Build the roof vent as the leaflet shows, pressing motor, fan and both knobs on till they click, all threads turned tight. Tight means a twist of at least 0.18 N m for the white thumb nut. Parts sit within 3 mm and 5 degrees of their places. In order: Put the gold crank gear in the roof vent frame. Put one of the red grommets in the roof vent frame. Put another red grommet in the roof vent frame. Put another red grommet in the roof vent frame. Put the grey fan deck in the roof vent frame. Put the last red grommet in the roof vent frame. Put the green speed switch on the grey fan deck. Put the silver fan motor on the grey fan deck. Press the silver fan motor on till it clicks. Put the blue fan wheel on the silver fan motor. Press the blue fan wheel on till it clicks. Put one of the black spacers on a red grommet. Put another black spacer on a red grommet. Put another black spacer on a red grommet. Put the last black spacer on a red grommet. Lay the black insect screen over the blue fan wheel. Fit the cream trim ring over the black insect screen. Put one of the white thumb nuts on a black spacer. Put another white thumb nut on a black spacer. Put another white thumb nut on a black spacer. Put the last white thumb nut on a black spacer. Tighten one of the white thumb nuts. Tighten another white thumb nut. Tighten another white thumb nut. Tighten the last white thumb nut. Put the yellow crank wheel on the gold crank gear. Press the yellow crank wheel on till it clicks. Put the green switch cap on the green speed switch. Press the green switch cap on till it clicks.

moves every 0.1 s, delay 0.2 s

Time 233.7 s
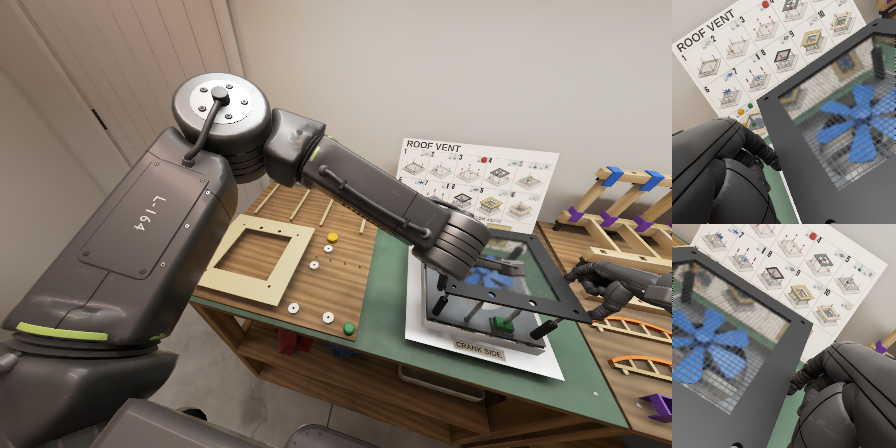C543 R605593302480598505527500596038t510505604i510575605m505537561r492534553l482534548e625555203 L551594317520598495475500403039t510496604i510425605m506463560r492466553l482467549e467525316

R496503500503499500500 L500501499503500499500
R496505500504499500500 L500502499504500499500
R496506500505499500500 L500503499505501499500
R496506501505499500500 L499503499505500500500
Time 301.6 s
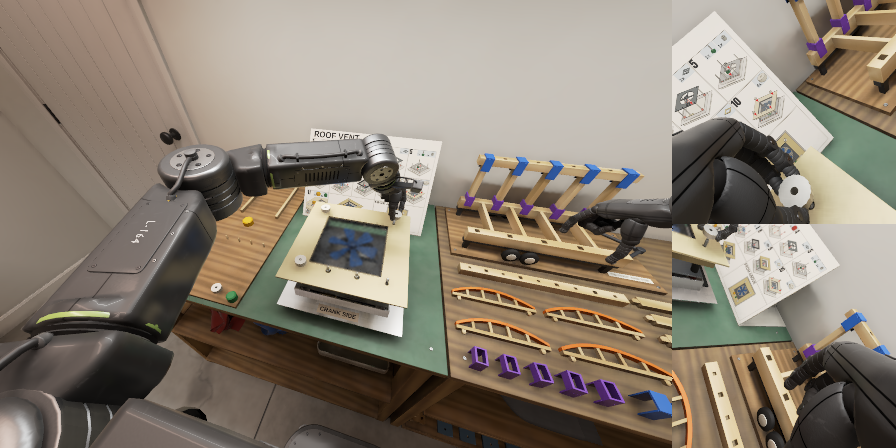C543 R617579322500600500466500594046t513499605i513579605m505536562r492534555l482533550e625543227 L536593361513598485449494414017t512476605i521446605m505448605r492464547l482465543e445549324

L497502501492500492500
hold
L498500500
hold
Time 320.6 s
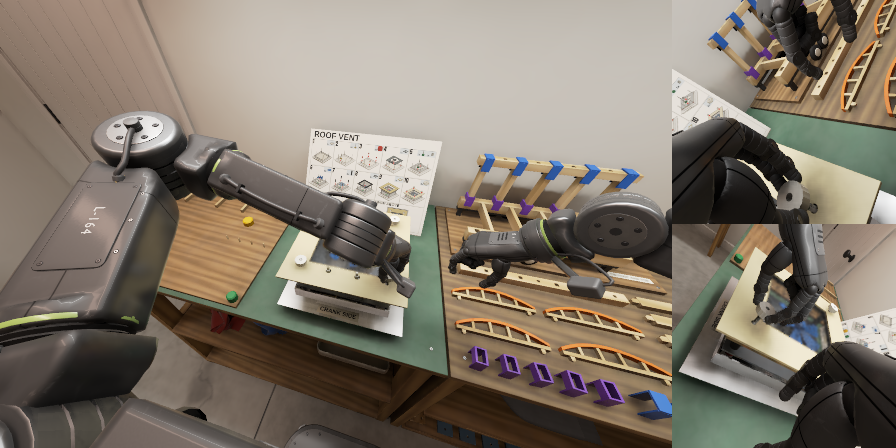C543 R560590311500600500418500557025t513513605i513566605m506536562r492534555l482533550e623541239 L525594315502600501429503429018t511478604i521449606m506446605r492464547l482465543e436536321

L499508499
L499507499
L499505499
hold
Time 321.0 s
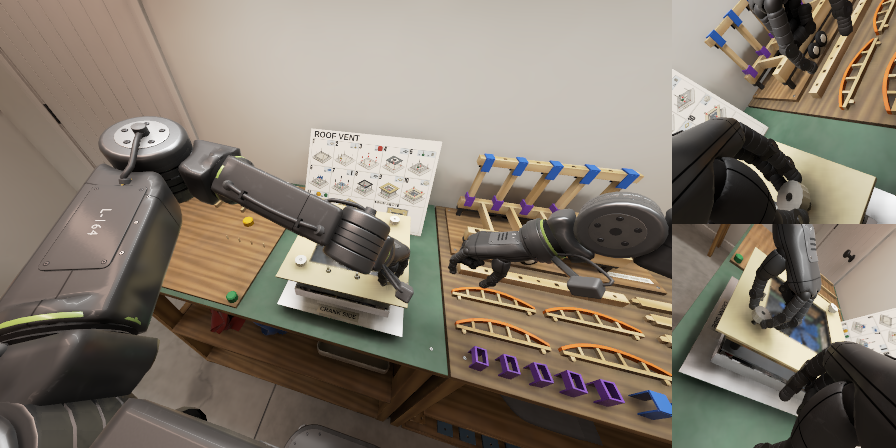C543 R560590311500600500418500557025t513513605i513566605m506536562r492534555l482533550e623541239 L525597315502600501429503429018t511478604i521449606m506446605r492464547l482465543e436537321

hold
Lt503490498
hold
hold
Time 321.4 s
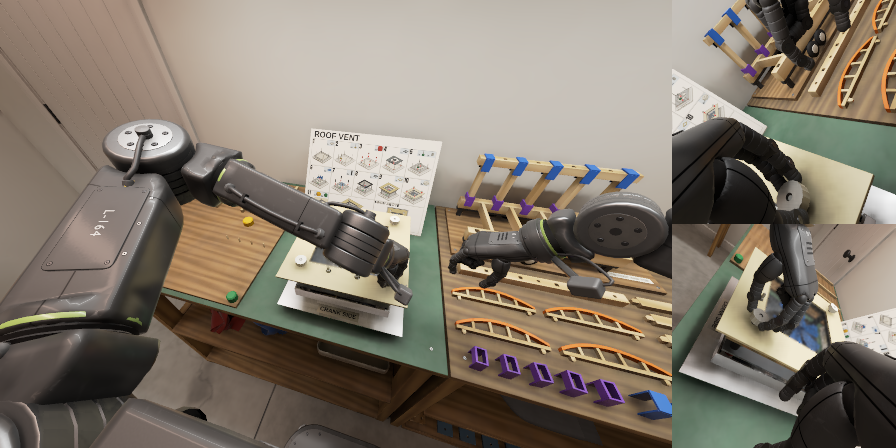C543 R560590311500600500418500557025t513513605i513566605m506536562r492534555l482533550e623541239 L525598315502600501429503429018t512478604i521449606m506446605r492464547l482465543e437538322

L499499499t501495499i499503499m500502499
L499498499t499500500i500501500m500499500
Lt499501500i500499500
L498496500500499500500t499501500i500498500m500498500
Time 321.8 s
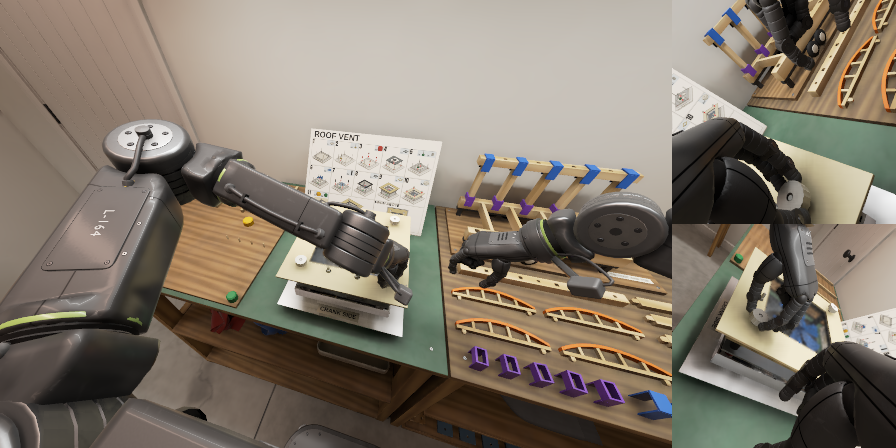C543 R560590311500600500418500557025t513513605i513566605m506536562r492534555l482533550e623541239 L525598315502600501429503429019t512479604i520448606m506446605r492464547l482465543e437538322

L492490502500498500500t500502500i500497500m500497500
L483483506500496500500t500503500i500497500m500497500
L464479513500492501500t501506500i500491500m500493500r500500501l500501503e463489489
L445480521499488501500t501504500i499491499r500502505e446489481
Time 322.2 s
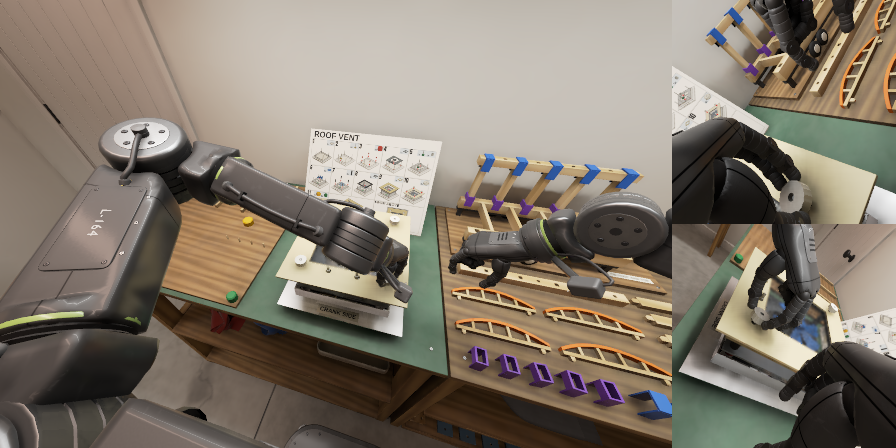C543 R560590311500600500418500557025t513513605i513566605m506536562r492534555l482533550e623541239 L523595316502600501430503428025t512481604i521445606m506443605r492464547l482465543e434537321

L429481527499485501500t501501500i499493499l500502505
L421482530499483501500i499498500m499499500r500501503l500501503
L420482530499483502500r500500502
L425484528499484502500i500501500r500500502l501500501
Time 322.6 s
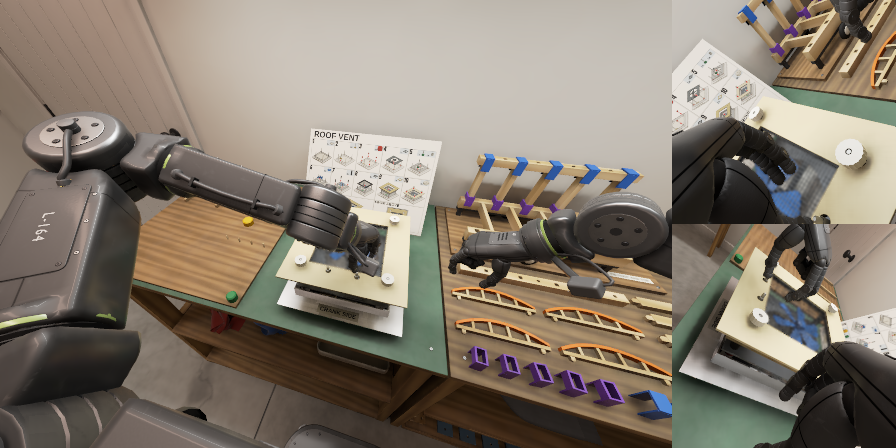C543 R560590311500600500418500557025t513513605i513566605m506536562r492534555l482533550e623541239 L508590322502600501439502421035t512485604i520437605m506437605r492466552l482467547e422535317

L437487523499486502500l501500501
L452490518499489501500r500500502l500500501
L470493511r500500502l500500502
hold
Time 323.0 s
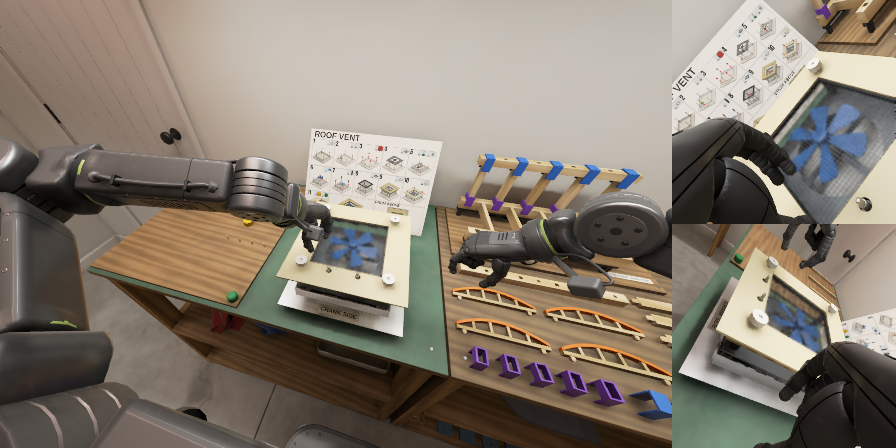C543 R561590311500600500418500557025t513513605i513566605m506536562r492534555l482533550e624541239 L486585331501600500453500412034t513484604i520438605m505437605r492466554l482467548e401537305

hold
hold
hold
hold
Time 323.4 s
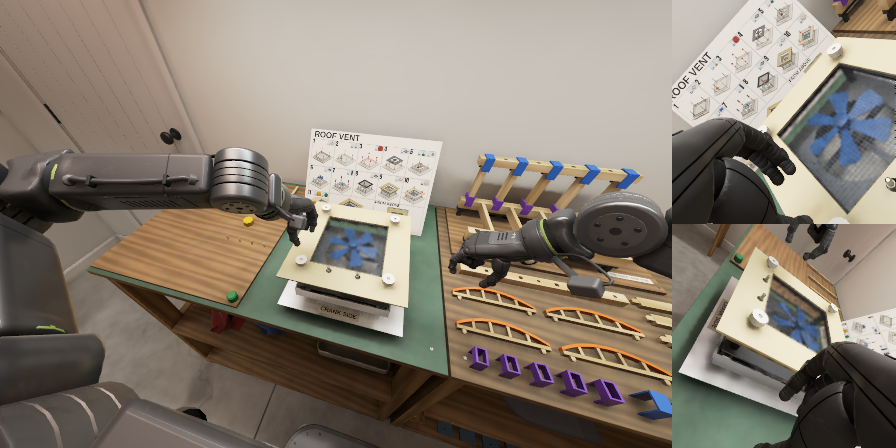C543 R561590311500600500418500557025t513513605i513566605m506536562r492534555l482533550e623541239 L481584333500600499457500410034t513484604i520438605m505437605r492466555l482467550e395539301

hold
hold
Le502496500
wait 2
L500500498
hold
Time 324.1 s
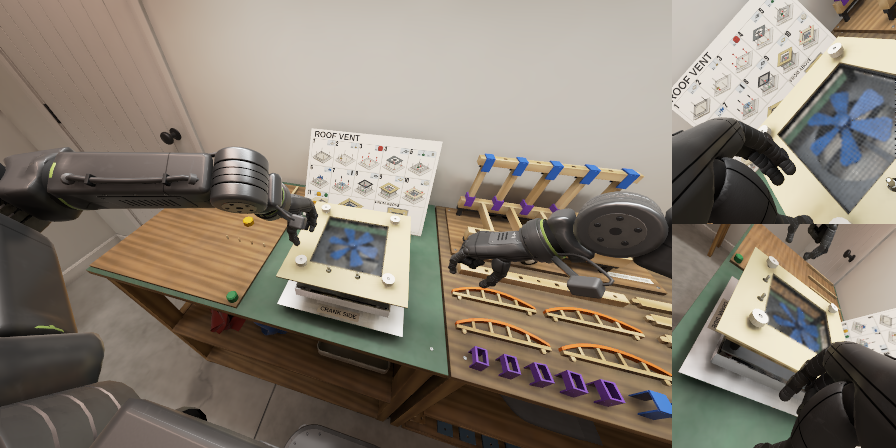C543 R561590311500600500418500557025t513513605i513566605m506536562r492534555l482533550e623541239 L481584333500600500457500410034t513484604i520438605m505437605r492466555l482467550e395539300

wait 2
Rt500499500i500501501m499500501
Rt500494501i501507501m499501510
Rt500486501i504514501m499509527
Rt500483500i506519499m499533539
Rt500483498i505514499m501550532
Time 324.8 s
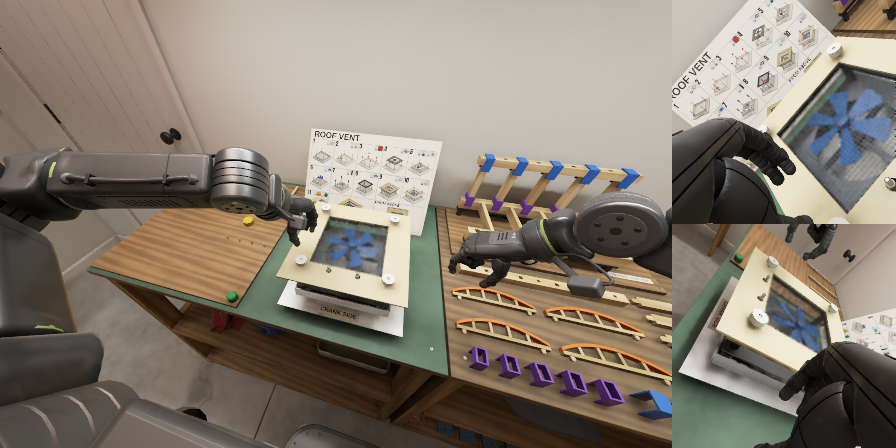C543 R561590311500600500418500557031t513510605i513570606m505536568r492534555l482533550e623541239 L481584333500600499457500410034t513484604i520438605m505437605r492466555l482467550e395538300

Rt500489497i504509498m501544516
Ri502504499m501522503
Rt500497499m500509499
hold
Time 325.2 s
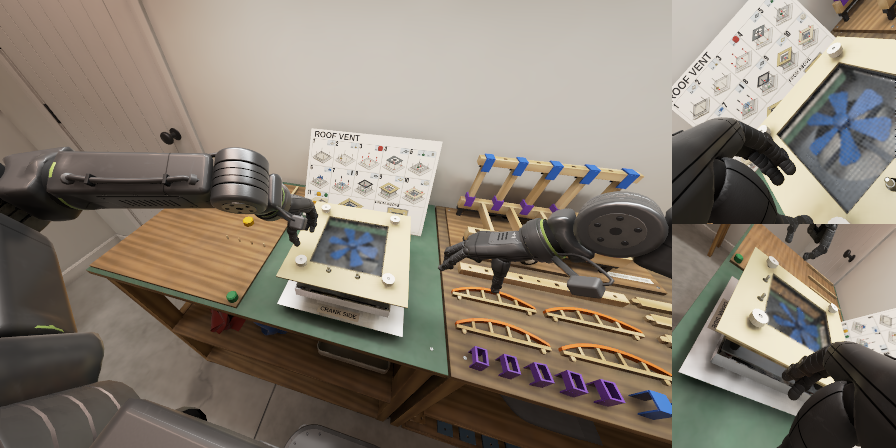C543 R561590311500600500418500557080t513492604i519587605m505584606r492534555l482533550e623541239 L481584333500600499457500410034t513484604i520438605m505437605r492466555l482467550e395538300

Rm500503500 B498500500
B491501501
B483502502
B482502502
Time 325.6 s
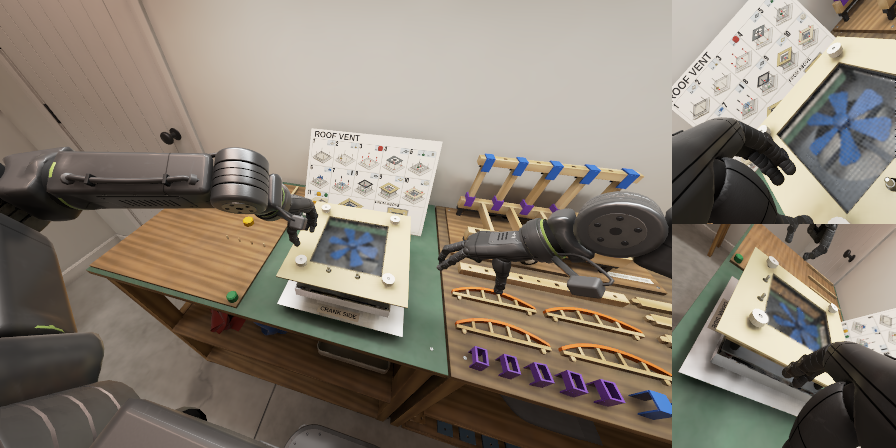C543 R561590311500600500418500557080t513489603i520589604m505589605r492534555l482533550e623541238 L481584333500600499457499410034t513484604i520438605m505437605r492466555l482467550e395538299

L498498496501500500500
hold
hold
L502502505
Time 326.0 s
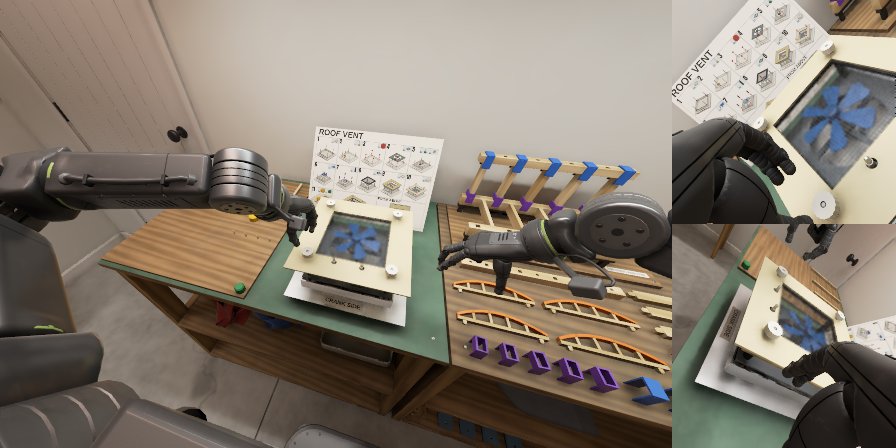C542 R561589312500600501418500557080t513489603i520589604m505590605r492534555l482533550e624541241 L481583333500600500457501410034t513484604i520438605m505437605r492466555l482467550e396538303

hold
hold
hold
hold
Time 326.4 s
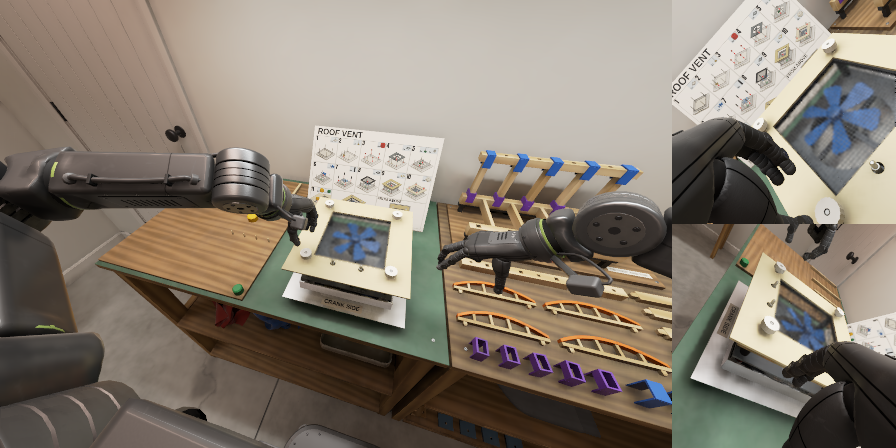C543 R560590311500600499418500557080t513489603i520589604m505590605r492534555l482533550e623541238 L481584333500600499457499410034t513484604i520438605m505437605r492466555l482467550e395538299

hold
hold
hold
hold
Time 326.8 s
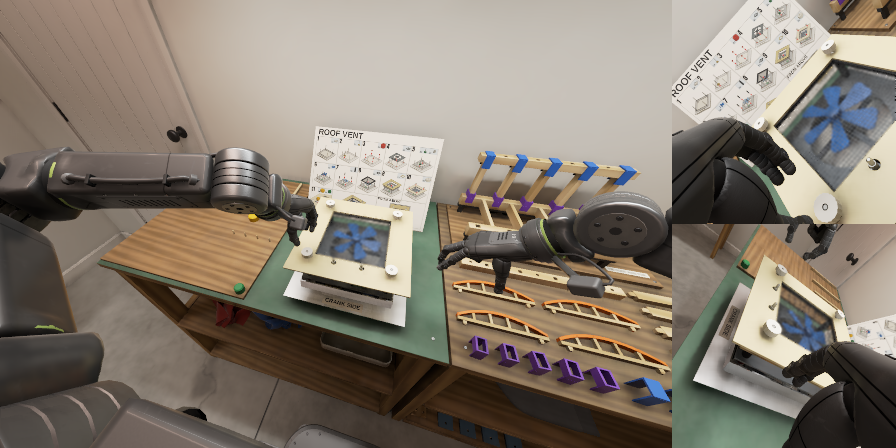C543 R561590311500600500418500557080t513489603i520589604m505590605r492534555l482533550e623541239 L481584333500600500457500410034t513484604i520438605m505437605r492466555l482467550e395538301

R496491499500501500500t500509502i500496501m500496500 L500507498t500499500m500501500
R490485502500502500500t500514502i500491501m500491500 L500516499t500494499i500502500m500503499r500500499l500500499
R473488507500506500500t500516501i500487501m500488500 L501527499t500499500i500501500m500501500r499500500l501500500
R455497512500510500500t500511500i500489500m500488500 L501533499r500500501
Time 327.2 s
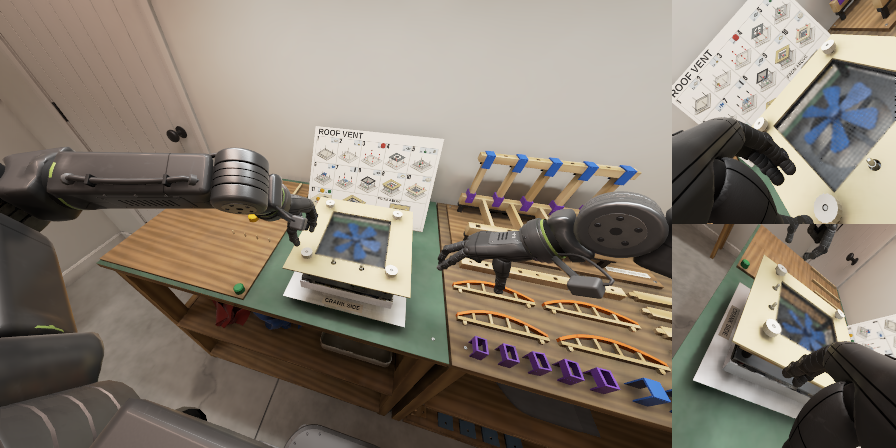C543 R560589311500600500418500557080t513493604i520586605m505587605r492534555l482533550e623540240 L481585333500600500457500410033t513483604i520438605m505438605r492466555l482467550e395539301

R439507516500514500500t500509500i500490500m500488500e475475548 L500532499r500500501l500500501
R431512518501516500500t500510500i500490500m500488500 L499527499
R431516517501516500500i500489500m500488500 L499517499
R437518514501514500500i500496500m500495500
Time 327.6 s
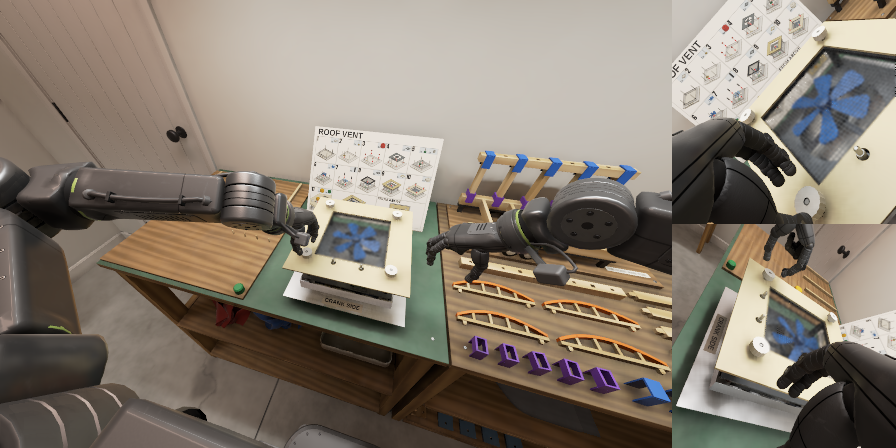C543 R547588315500600499425501566051t513508605i520572606m505572605r492534555l482533550e617534252 L481594333500600500457500410031t512482604i520439605m505439605r492466556l482467550e396543302

R454522509501510501500t500503500i500495500m500495500
R472524505t500504499i500498499m500498499
R488522502501503501500t500501500m500498500
R496517500i500499500
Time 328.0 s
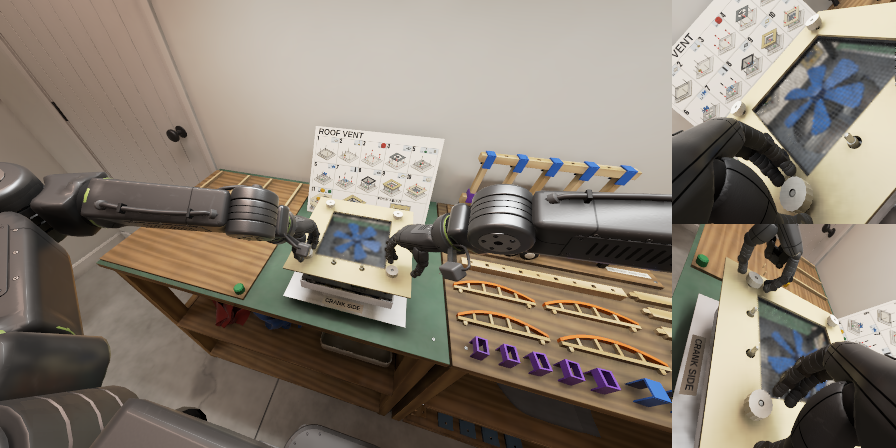C543 R529594320501600499435501576036t513515605i520564606m505563605r492534555l482533550e607530266 L481598333500600500457500410031t512483604i520439605m505439605r492466556l482467550e396544302

R499514499t500499500
R500512498
R500512499
R501513498 L500500499
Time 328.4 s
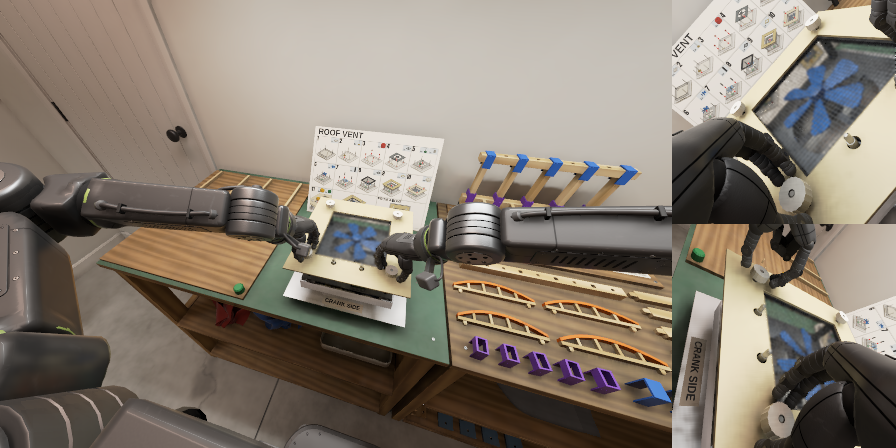C543 R527599320500600500436500577033t513516605i520562605m505562605r492534555l482533550e605533268 L481597333500600500457500410031t512483604i520439605m505439605r492466556l482467550e396544302

R501514499
Rt501501500i501500500e499504503
hold
hold
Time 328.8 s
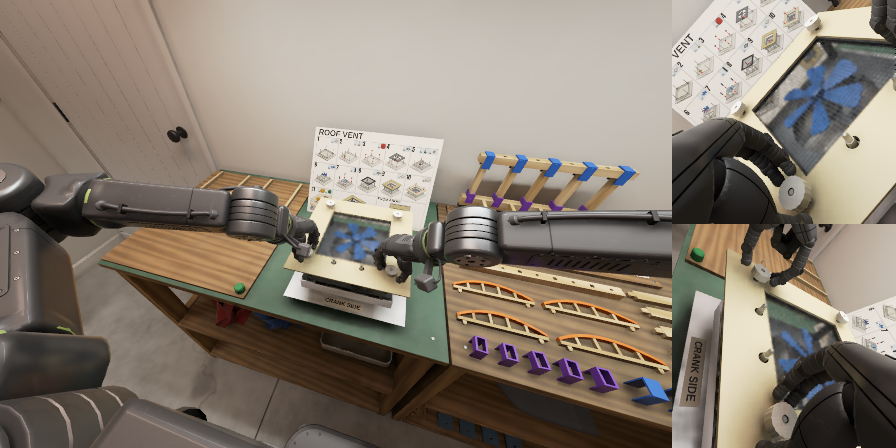C543 R527600321500600501436499577034t512516604i519562605m505562605r492534555l482533550e606534270 L481598333500600500457500410031t512483604i520439605m505439605r492466556l482467550e396544303

Rt501504500i501499500m500498499
Rt501510499i500496500m500495498r500500498l500500499
Rt502516498i500494500m500493498l501500498
Rr500500498
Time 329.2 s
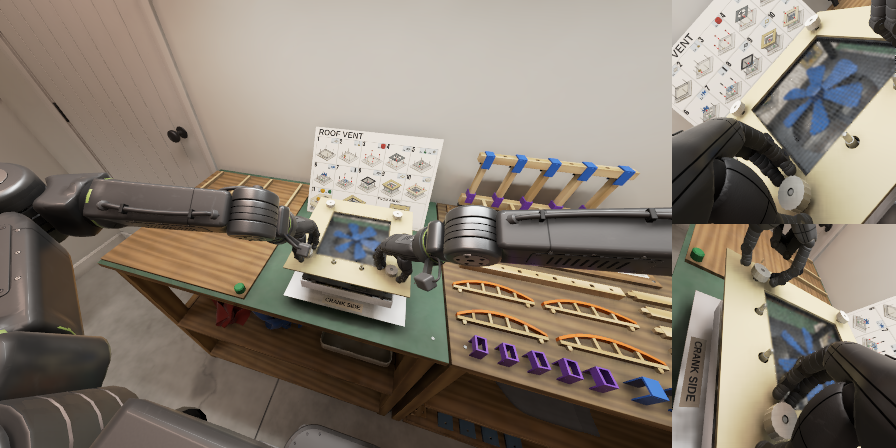C542 R527600321500600500436500577034t512515604i519562605m505561605r492534555l482533550e605533270 L481598333500600500457500410031t512483604i520439605m505439605r492466556l482467550e396544304

Rr500500498l501500498 L501500501
Rt501510499r500500498l500500498
Rt501507499r500500498
Rt501504500i500496500m500501501r500500498l500500498
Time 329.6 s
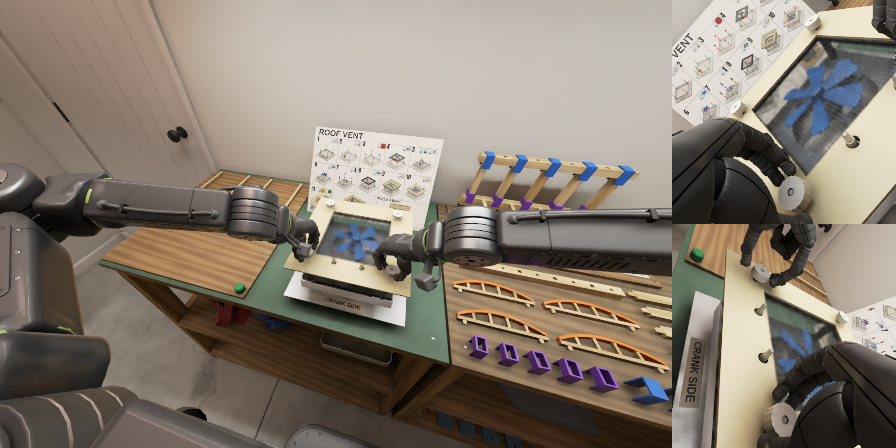C542 R527600321499600501436499577025t513521603i519561605m505556603r492534552l483533547e605533270 L482598334500600500457500410031t512483604i520439605m505439605r492466556l482467550e396544304

Rt500497501i501499500m500504502r500500498 L500500501
Rr500501500l500501500
Rr500500502l500500502
hold
L499499497
Rr500500502l500500502 L496499491
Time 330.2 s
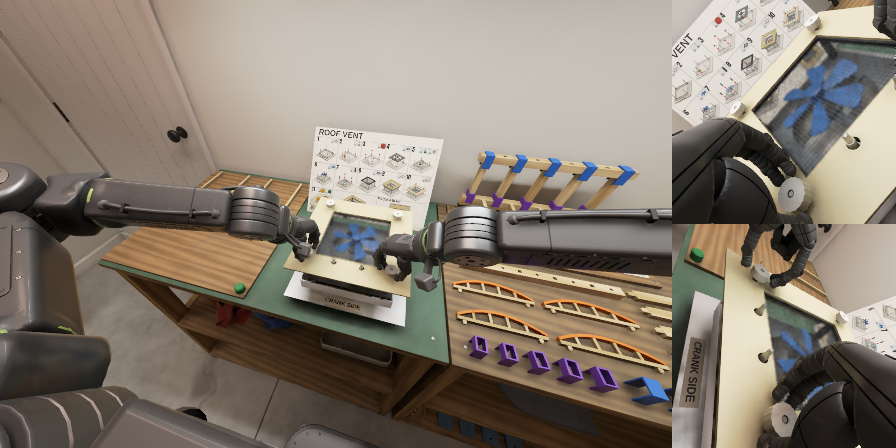C542 R527600321499600501436499577026t513520603i519561605m505557605r492534551l482534546e605533270 L482598334500600500457500410031t512483604i520439605m505439605r492466556l482467550e397544304

L500500485
L510500483
L519501493500501500500e516492514
L521500511i500503500
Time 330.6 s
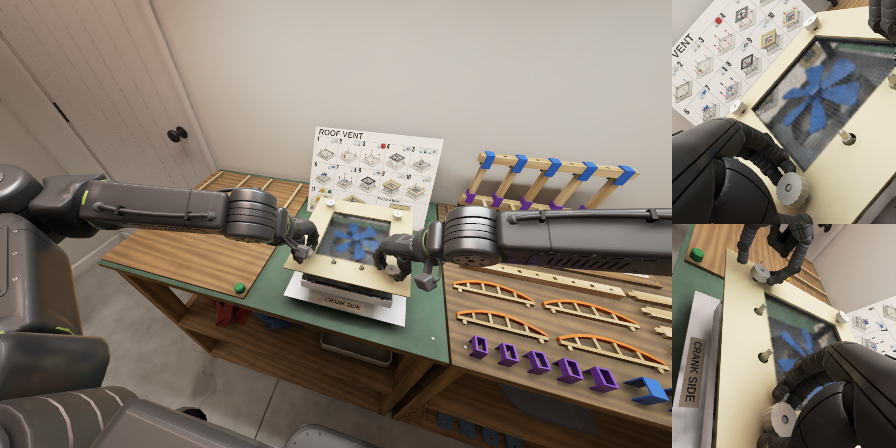C543 R527600321500600501436499577026t513520603i519561605m505557605r492534554l482533548e605533270 L481598331500600500457500410034t512483604i520436605m505436606r492466556l482467550e396544303

L509500525m501507498
L487500531
L470500519m500501500
L463500498m500499501
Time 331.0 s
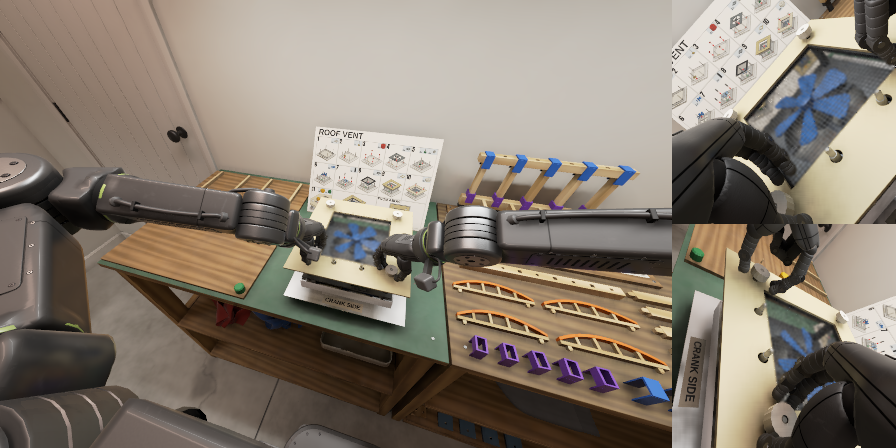C542 R527600321499600501436499577027t513520603i520561605m505558605r492534554l482533549e605533270 L486598334500600500456500410031t512483604i520439605m505439605r492466556l482467550e400543306

L474501484t495495500
L496501478t497496500
L517501479t499499500
L529500481e523489522
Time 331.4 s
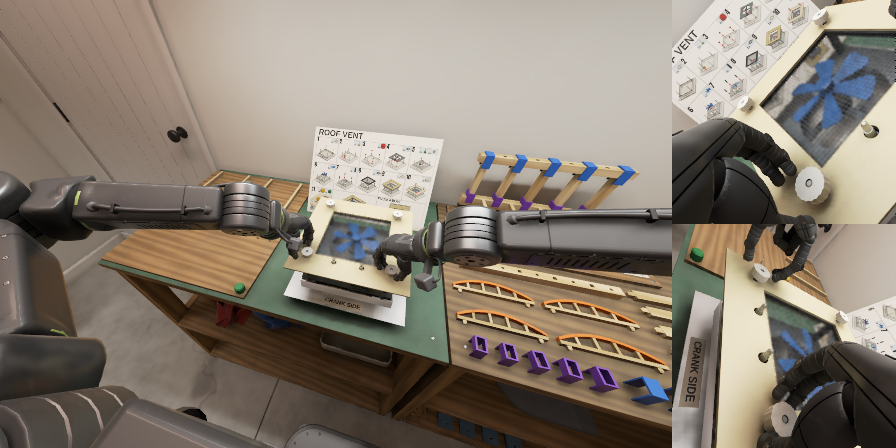C542 R527600321500600501436499577027t512520603i520561605m505558605r492534554l482533549e606533270 L477598334500600500456500410032t513484605i520439605m505438605r492466556l482467550e392546299

L532501491
L527500509i500507499
L511500525m501507499
L487500532i500501500m500503499
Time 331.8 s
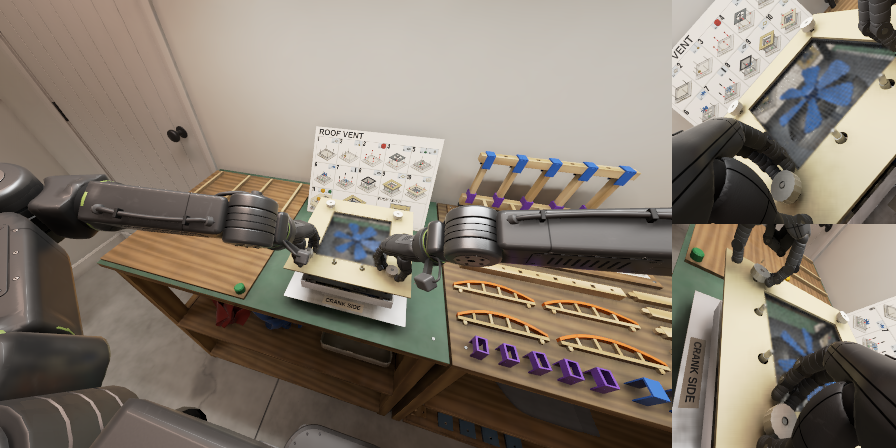C543 R527600321500600500436499577027t512519603i520560604m505557604r492534554l482533549e605533269 L483598330500600501456500410035t512483605i520437606m505433607r492466556l482467550e397543304

L470500520i500499500
L464500498
L475501484t495494499m500499500
L497501477t498496499
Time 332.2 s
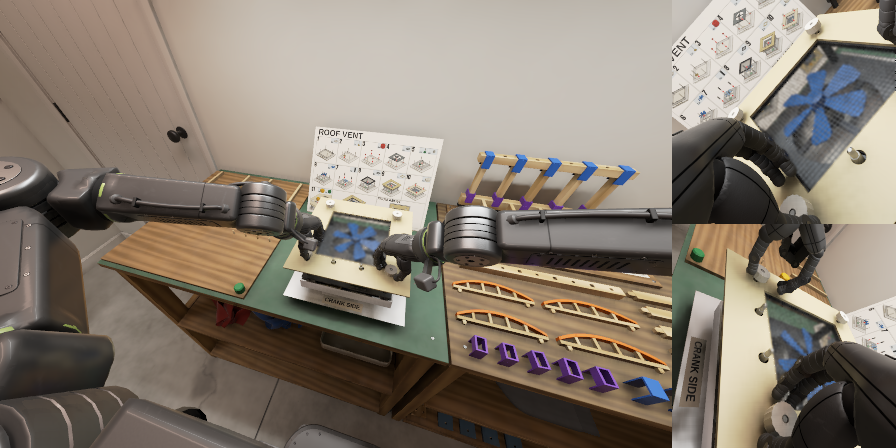C542 R527600321499600501436499577027t512521603i520561605m505559605r492534554l482533549e605533270 L481598337500600500456500410036t516488605i520439605m505439605r492466556l482467550e395545302

L517500479t500499500e511492511
L529500481
L531500492i501506500
L527500510i501507500
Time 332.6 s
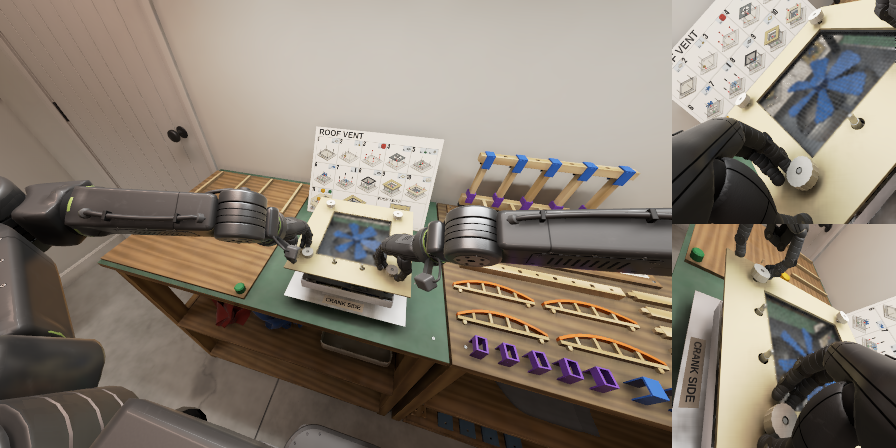C543 R527600321500600501436499577027t512519603i520560604m505557604r492534554l482533549e606533270 L479598331500600501456501410035t512483604i519432606m505438605r492466556l482467550e395544302

L510500525i500503500m501507499
L487500531i500500499
L470501519i500499500m500501500
L464500498
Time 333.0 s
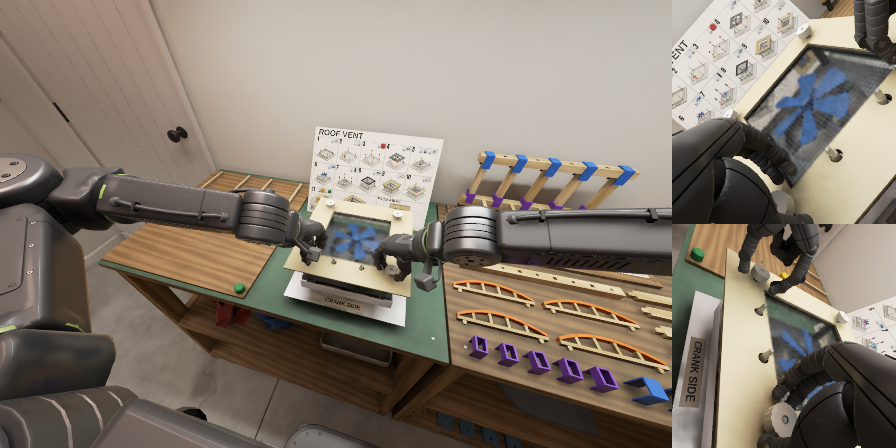C542 R527600321500600501436499577027t512520603i520561605m505558605r492534554l482533549e605533270 L486598334500600500456500410031t513483605i520439605m506438605r492466556l482467550e400543306

L475501484
L497501478t497496499e494499494
L517500479t499499500
L529500481
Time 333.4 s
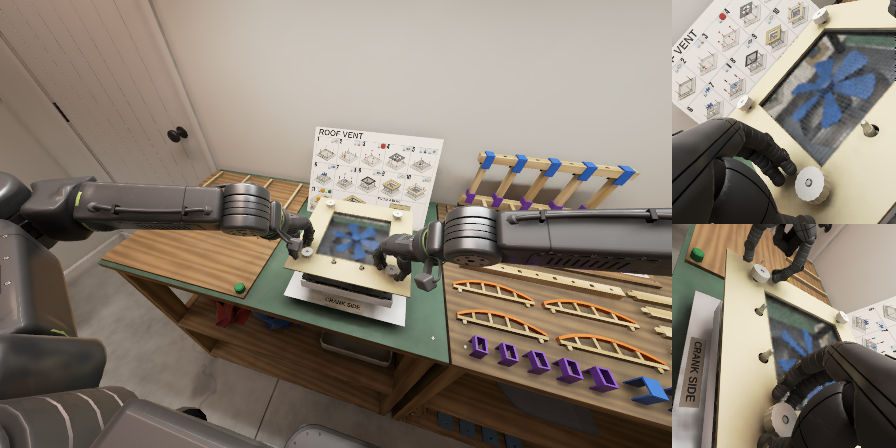C542 R527600321500600501436499577027t512520603i520561605m505558605r492534554l482533549e606533270 L477598334500600500456500410032t513484605i520438605m506439605r492466556l482467550e392546299

L531501491i500506499
L527501509i500507499
L511500524i500502500m500506499
L487500532m500503499
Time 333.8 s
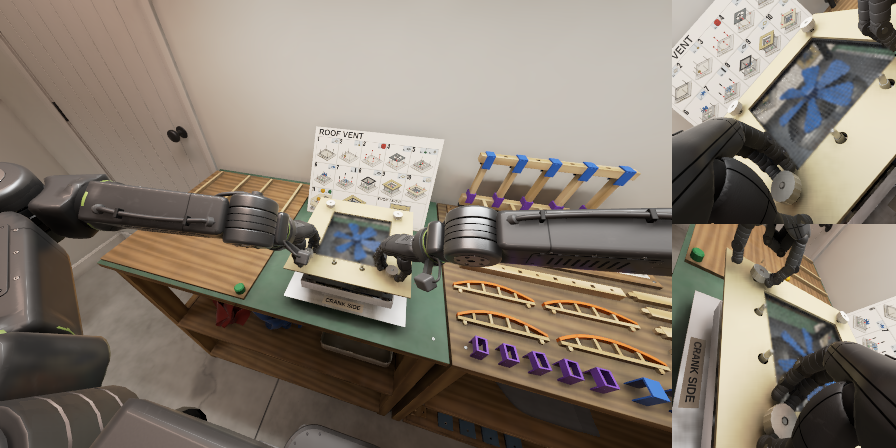C543 R527600321500600501436499577027t512519603i520560605m505557604r492534554l482533549e605533270 L484598330500600501456500410034t512483605i520438605m505434606r492466556l482467550e399543306

L470500520i500499500m500501500
L464500498
L475501484t495494499m500499500e477504477
L497501477
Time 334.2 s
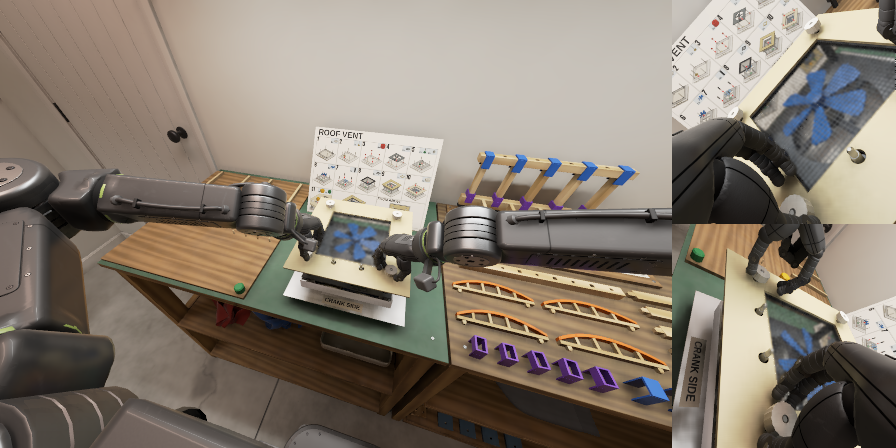C542 R527600321499600501436499577027t512521603i520561605m505559605r492534554l482533549e605533270 L481598337500600500456500410037t516488605i520439605m505439605r492466556l482467550e395545302

L517500479
L529500481
L531500492i501506500
L527500510i500508500
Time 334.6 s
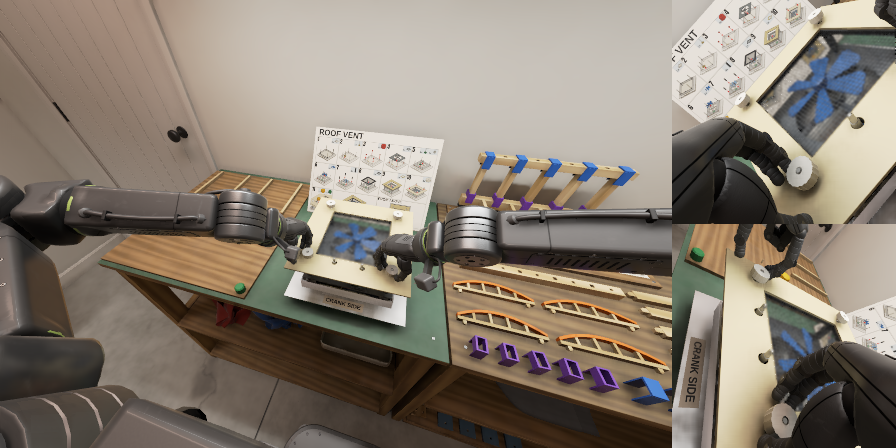C543 R527600321500600501436499577027t512519603i520560605m505558604r492534554l482533549e606533270 L478598332500600501457501410034t513483604i519433605m505438605r492466556l482467550e394545300

L511500524i500503500m501507499
L487501531i500500499
L475501526i500499500m500501500
L477500517
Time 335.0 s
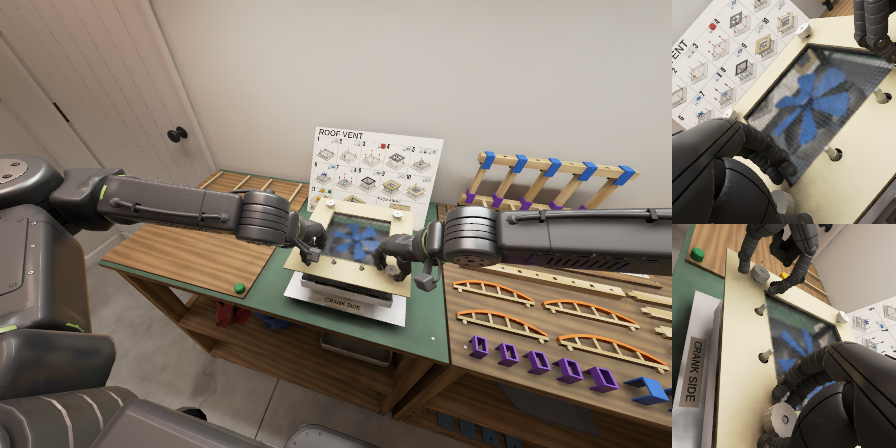C542 R527600321500600501436499577027t512520603i520561605m505558605r492534554l482533549e605533270 L486598333500600500456500410031t513482604i520440605m505438605r492466556l482467550e400543307

Lt495494499
L495501505t496492499
Lt499497500
Lt499500500
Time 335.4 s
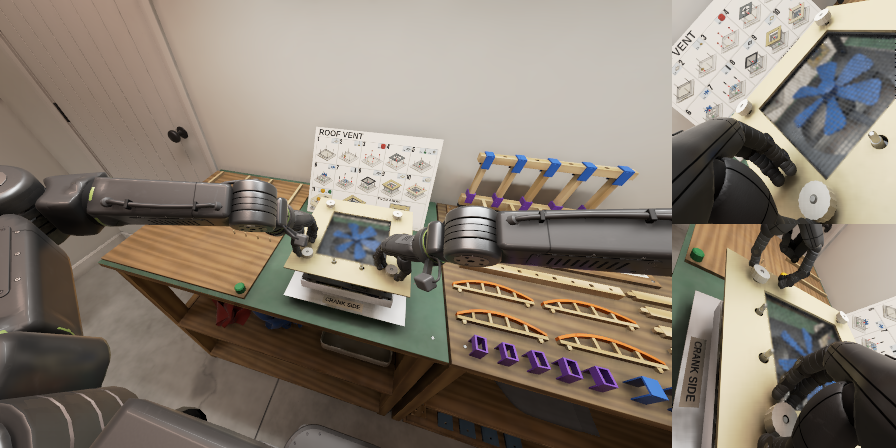C542 R527600321500600501436499577027t512520603i520561605m505558605r492534554l482533549e606533270 L480598339500600500456500410033t513484604i520439605m505439605r492466556l482467550e396545303

hold
Lt500501500
L499500498
L492500488
L487499477e485501484
